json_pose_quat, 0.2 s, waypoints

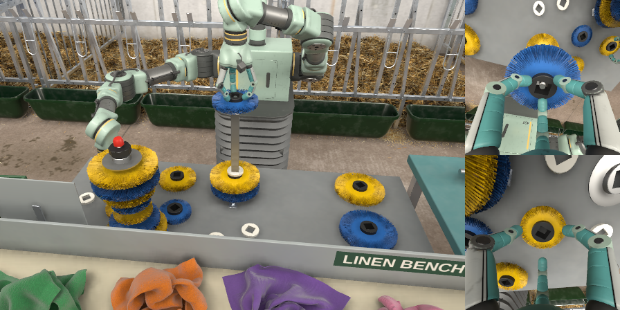R 597 -402 70, 0 0 -100, -62 -79 0, 74, tips 0 -45 147, 39 22 147, -39 23 147. L 476 -42 375, -1 0 -100, 71 -71 -1, 42, tips 0 29 146, 24 -14 146, -27 -15 146. Base. Camera 1411 49 807, -82 -9 -57, -11 99 0
{"right": {"position": [0.597, -0.402, 0.070], "rotation": [0.000, 0.946, -0.325, -0.001], "gripper": 0.074, "thumb": [0.000, -0.045, 0.147], "index": [0.039, 0.022, 0.147], "middle": [-0.039, 0.023, 0.147]}, "left": {"position": [0.476, -0.042, 0.375], "rotation": [0.002, -0.923, -0.384, 0.007], "gripper": 0.042, "thumb": [0.000, 0.029, 0.146], "index": [0.024, -0.014, 0.146], "middle": [-0.027, -0.015, 0.146]}, "base": [0.000, 0.000, 0.000]}

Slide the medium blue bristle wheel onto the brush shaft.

{"right": {"index": [0.039, 0.022, 0.146]}, "left": {"position": [0.476, -0.042, 0.341], "rotation": [0.001, -0.923, -0.384, 0.008], "gripper": 0.028, "thumb": [0.000, 0.001, 0.133], "index": [-0.009, 0.005, 0.124], "middle": [0.006, 0.006, 0.125]}, "base": [0.000, 0.000, -0.001]}
